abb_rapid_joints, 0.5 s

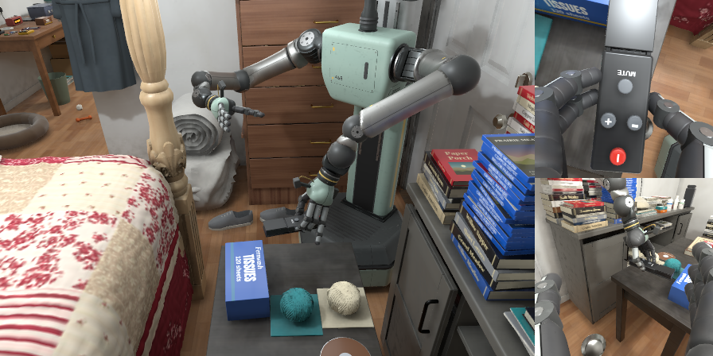R joints 43 50 -28 93 -62 45 127, 558 -135 920, 2 100 -7, 99 -1 12, 126, tips 0 -75 145, 23 74 147, 0 74 147, -23 74 147. L joints 112 41 -133 97 -34 1 -155, 660 213 727, 41 -24 -88, -52 -85 -1, 44, tips 0 31 145, 23 -30 147, 0 -31 146, -23 -84 143. Torso joints 534. Camera 1365 801 1452, -59 -61 -53, -70 71 -3
T_ROB_R: MoveAbsJ [43.1,49.8,-28.5,92.5,-61.9,44.9,127.5], vmax, fine, tool0;
T_ROB_R: g_MoveTo 126.1;
T_ROB_R: Set_thumb [0.0,-75.3,145.1];
T_ROB_R: Set_index [23.0,73.6,146.7];
T_ROB_R: Set_middle [0.0,73.6,146.7];
T_ROB_R: Set_ring [-23.0,73.6,146.7];
T_ROB_L: MoveAbsJ [111.7,41.2,-132.7,97.3,-34.3,0.8,-155.4], vmax, fine, tool0;
T_ROB_L: g_MoveTo 43.8;
T_ROB_L: Set_thumb [0.0,30.7,144.6];
T_ROB_L: Set_index [23.0,-30.1,146.7];
T_ROB_L: Set_middle [0.0,-30.8,146.3];
T_ROB_L: Set_ring [-23.0,-84.4,142.9];
Set_torso [533.8];

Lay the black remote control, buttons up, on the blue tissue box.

T_ROB_R: MoveAbsJ [43.0,49.8,-28.4,92.6,-61.9,44.9,127.5], vmax, fine, tool0;
T_ROB_L: MoveAbsJ [105.7,30.6,-124.2,83.4,-44.1,-3.9,-136.7], vmax, fine, tool0;
T_ROB_L: g_MoveTo 29.2;
T_ROB_L: Set_thumb [0.0,4.3,135.4];
T_ROB_L: Set_index [23.0,-7.5,140.5];
T_ROB_L: Set_middle [0.0,-8.9,140.3];
T_ROB_L: Set_ring [-23.0,-89.2,139.5];
